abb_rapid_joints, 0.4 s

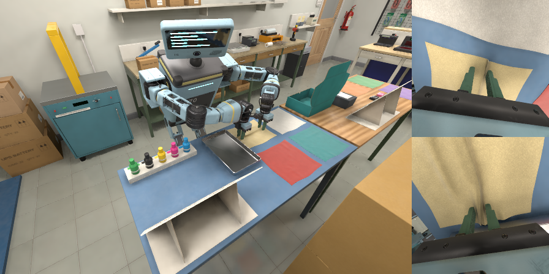R joints 110 -10 -97 82 85 -84 4, 396 141 13, -1 -1 -100, 100 -2 -1, 23. L joints 96 70 -82 124 -102 85 -36, 398 323 13, 0 0 -100, 100 0 0, 26. Torso joints 409. Base. Camera 1044 -527 740, -66 42 -63, 54 84 -1
T_ROB_R: MoveAbsJ [109.6,-10.2,-97.0,81.7,84.6,-83.7,3.8], vmax, fine, tool0;
T_ROB_R: g_MoveTo 23.2;
T_ROB_L: MoveAbsJ [96.0,70.1,-82.0,124.4,-102.1,84.5,-35.7], vmax, fine, tool0;
T_ROB_L: g_MoveTo 26.0;
Set_torso [409.0];
Set_base [0.0,0.0,0.0];

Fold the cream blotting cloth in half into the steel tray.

T_ROB_R: MoveAbsJ [109.4,-10.3,-97.1,81.6,84.6,-83.7,3.5], vmax, fine, tool0;
T_ROB_R: g_MoveTo 17.9;
T_ROB_L: MoveAbsJ [95.7,70.2,-82.1,124.4,-102.5,84.2,-35.7], vmax, fine, tool0;
T_ROB_L: g_MoveTo 22.0;
Set_base [0.1,0.0,0.0];
